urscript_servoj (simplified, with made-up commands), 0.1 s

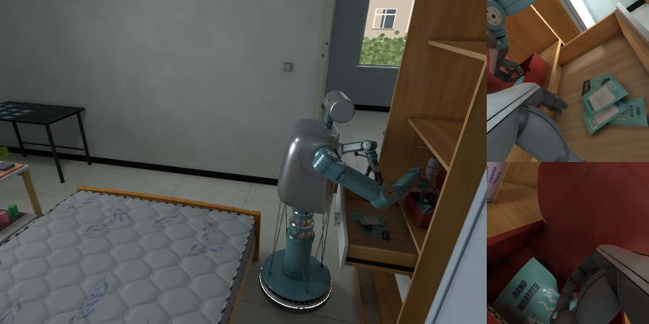R joints 70 8 -64 72 26 -70 48, 641 -15 215, 7 1 -100, 99 15 7, 0, tips 19 31 106, 20 46 106, 6 45 63. L joints 17 44 -11 127 67 -82 -24, 390 214 202, 0 0 -100, -47 88 0, 96, tips 15 12 123, 21 -106 124, 4 -106 125. Torso joints 283. Base. Camera -20 -1565 1118, -19 88 -44, 98 22 1
right: servoj([1.2160, 0.1436, -1.1110, 1.2508, 0.4575, -1.2280, 0.8381])
right: rq_move(255)
right: set_thumb([0.019, 0.031, 0.106])
right: set_index([0.020, 0.046, 0.106])
right: set_middle([0.006, 0.045, 0.063])
left: servoj([0.2880, 0.7724, -0.1938, 2.2100, 1.1736, -1.4248, -0.4169])
left: rq_move(0)
left: set_thumb([0.015, 0.012, 0.123])
left: set_index([0.021, -0.106, 0.124])
left: set_middle([0.004, -0.106, 0.125])
set_torso([0.283])
set_base([0.000, 0.000, 0.0000])

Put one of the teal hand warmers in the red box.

right: servoj([1.1661, 0.1214, -1.1277, 1.1665, 0.4123, -1.1284, 0.8386])
right: set_thumb([0.018, 0.032, 0.105])
right: set_index([0.020, 0.044, 0.104])
left: servoj([0.2878, 0.7724, -0.1937, 2.2089, 1.1741, -1.4243, -0.4178])
set_base([0.000, 0.000, 0.0002])
